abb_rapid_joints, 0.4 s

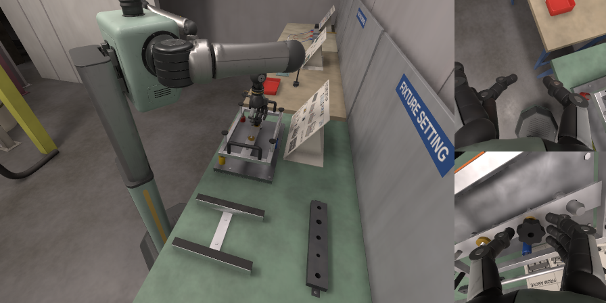R joints 88 21 -107 94 -73 -5 145, 517 -90 139, 3 -2 -100, 95 31 2, 55, tips 0 -37 145, 23 34 146, 0 36 147, -23 35 147. L joints 103 67 -117 129 -63 -39 -109, 528 337 243, 57 14 -81, 26 -96 2, 44, tips 0 31 145, 23 -102 129, 0 -30 147, -23 -100 132. Torso joints 894. Base. Camera -150 -821 772, 41 63 -66, 83 -56 -2
T_ROB_R: MoveAbsJ [87.9,21.4,-106.9,94.2,-73.1,-5.5,144.6], vmax, fine, tool0;
T_ROB_R: g_MoveTo 55.0;
T_ROB_R: Set_thumb [0.0,-36.8,145.3];
T_ROB_R: Set_index [23.0,33.7,146.3];
T_ROB_R: Set_middle [0.0,35.9,146.9];
T_ROB_R: Set_ring [-23.0,35.2,146.7];
T_ROB_L: MoveAbsJ [103.3,66.8,-116.7,128.9,-63.4,-39.2,-108.8], vmax, fine, tool0;
T_ROB_L: g_MoveTo 43.6;
T_ROB_L: Set_thumb [0.0,31.5,145.2];
T_ROB_L: Set_index [23.0,-102.4,129.1];
T_ROB_L: Set_middle [0.0,-29.9,147.1];
T_ROB_L: Set_ring [-23.0,-99.6,131.8];
Set_torso [893.6];
Set_base [0.0,0.0,0.0];

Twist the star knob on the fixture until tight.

T_ROB_R: MoveAbsJ [93.1,21.1,-114.3,95.8,-65.6,-1.0,94.5], vmax, fine, tool0;
T_ROB_R: g_MoveTo 53.3;
T_ROB_R: Set_thumb [0.0,-36.2,145.6];
T_ROB_R: Set_index [23.0,34.0,146.3];
T_ROB_R: Set_middle [0.0,35.3,146.9];
T_ROB_R: Set_ring [-23.0,34.1,146.2];
T_ROB_L: MoveAbsJ [103.4,66.8,-116.7,128.9,-63.5,-39.1,-108.8], vmax, fine, tool0;
T_ROB_L: Set_thumb [0.0,31.2,145.2];
T_ROB_L: Set_index [23.0,-102.1,129.3];
T_ROB_L: Set_middle [0.0,-29.7,147.1];
T_ROB_L: Set_ring [-23.0,-104.0,127.6];
Set_base [-0.1,0.2,0.0];
